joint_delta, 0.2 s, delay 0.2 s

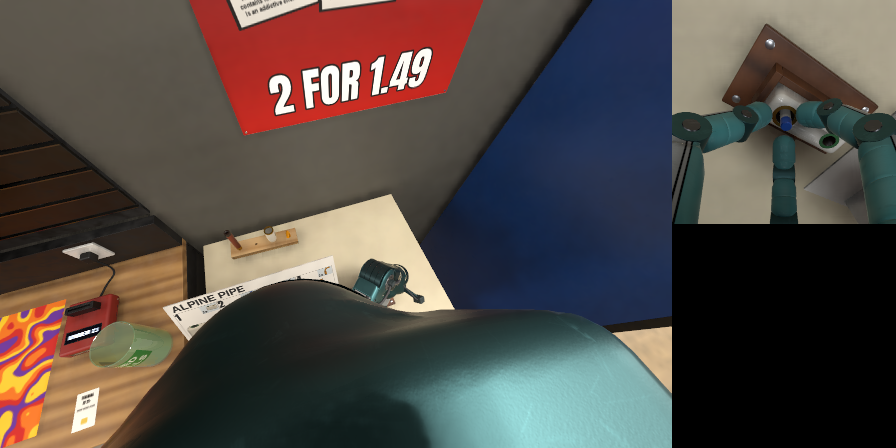R joints 52 -12 117 -21 -75 -143, 225 -237 73, 2 6 -100, -2 100 6, 22, tips 0 -19 152, 17 10 152, -17 10 153. Torso joints 828. Base. Camera 92 -25 856, 46 -19 -87, -38 -93 0

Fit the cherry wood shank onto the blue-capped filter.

R473513571503435484513t500494501i506504501m494503500 B500500500
